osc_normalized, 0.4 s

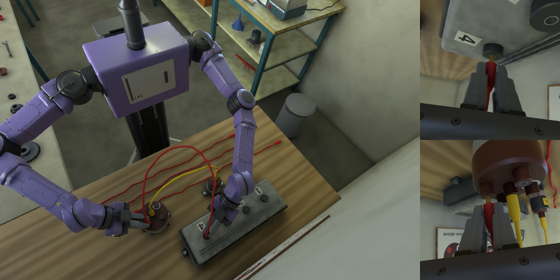R 531 -238 150, 31 64 -70, -90 43 -1, 14. L 667 -59 125, 24 -68 -69, 94 33 0, 14. Base. Camera 775 -194 988, -42 33 -85, 53 85 7

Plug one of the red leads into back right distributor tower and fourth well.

[0.002, -0.002, -0.003, 0.000, 0.000, 0.000, 0.99, 0.008, 0.001, -0.063, 0.009, 0.039, 0.003, 0.99, 0.000, 0.000, 0.000]
